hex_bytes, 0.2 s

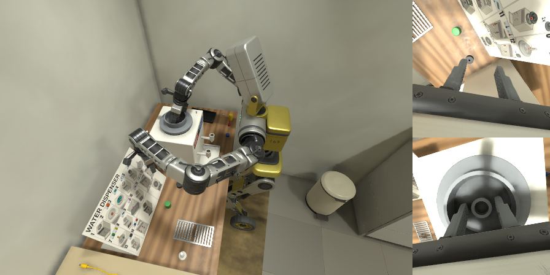R -171 724 755, -30 95 5, 19 0 98, 48. L -272 801 510, 0 100 0, -58 0 82, 50. Base. Camera 1066, -1 76 65, 100 1 0

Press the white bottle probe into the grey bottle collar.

82D80677B7F07F57FB8F58008008008008008008A7800800800
